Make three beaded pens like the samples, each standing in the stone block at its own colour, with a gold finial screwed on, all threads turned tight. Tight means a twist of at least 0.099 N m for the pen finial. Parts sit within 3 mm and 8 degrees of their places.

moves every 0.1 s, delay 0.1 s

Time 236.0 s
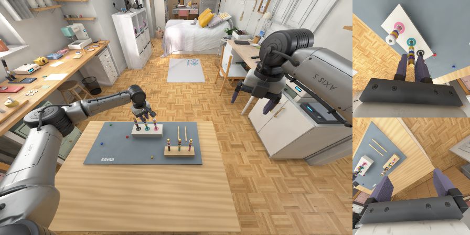C549 R564575328500600500585500447094e580543250 L451640369500600500439500421021e387586318

L500499500500445500500
L500500500500445500500
L500500500500448500500
L500500500500468500500
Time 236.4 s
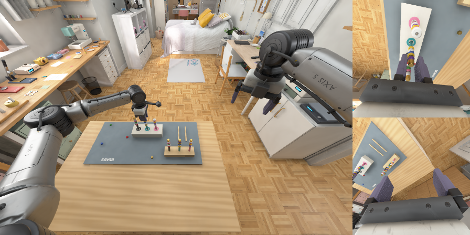C549 R564575328500600500585500447094e580543250 L451640369500600500517500401021e387587318

L500500500500488500500
L500500500
L500500500500500500479
hold
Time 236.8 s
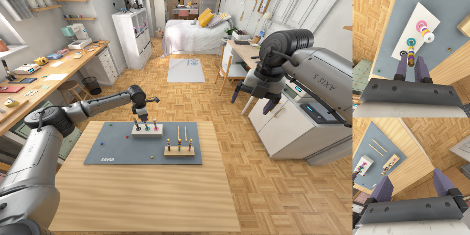C549 R564575328500600500585500447094e580543250 L451640369500600500536500407021e387587318

hold
hold
hold
hold
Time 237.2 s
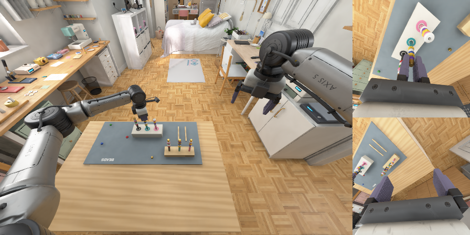C549 R564575328500600500585500447094e580543250 L451640369500600500536500407013e387587318

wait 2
L500500500500523500500e501497501
L500500500500547500500
L500500500500555500500
L500500500500555500500
